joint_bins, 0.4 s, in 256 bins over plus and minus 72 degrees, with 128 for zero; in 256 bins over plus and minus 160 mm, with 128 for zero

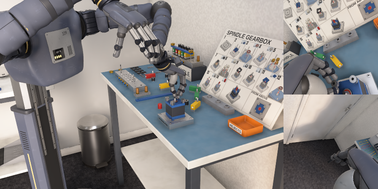R joints 100 43 -67 102 -109 97 -126, 560 -183 383, 0 0 -100, 100 0 0, 96, tips 15 -12 123, 21 106 124, 4 106 125, -13 107 122, -28 104 102. L joints 97 37 -112 111 67 -101 144, 496 226 113, -1 0 -100, -35 -94 0, 11, tips 15 -33 124, 24 -59 126, 7 -59 126, -10 -42 56, -22 -42 51. Torso joints 743. Base. Camera 939 -806 575, -47 80 -38, 87 49 -5

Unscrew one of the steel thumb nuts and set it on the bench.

128 128 128 128 128 128 128 255 128 128 128 128 128 128 128 128 128 128 128 128 128 128 128 134 154 119 149 94 172 58 44 128 129 128 128 127 128 128 126 128 128 129 131 127 128 130 128 128 128 128
